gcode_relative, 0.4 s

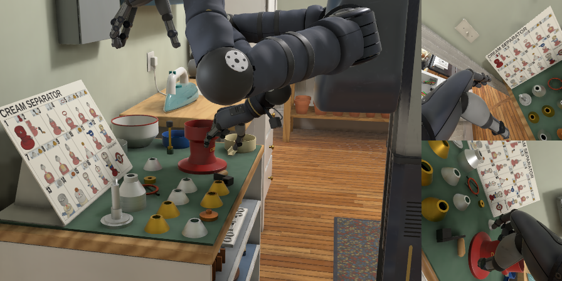R 389 -68 105, 31 -37 -88, 91 39 16, 46, tips 15 5 125, 15 89 126, 6 43 74, -10 40 66, -21 39 59. L 486 274 420, 0 0 -100, -100 0 0, 96, tips 15 12 123, 21 -106 124, 4 -106 125, -13 -107 122, -28 -104 102. Base. Camera 156 1319 517, 18 -95 -27, -98 -19 0

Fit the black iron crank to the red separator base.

T1 G91 G1 X-1.3 Y-0.3 Z-11.4 A-8.4 B-2.7 C14.1 S46.1
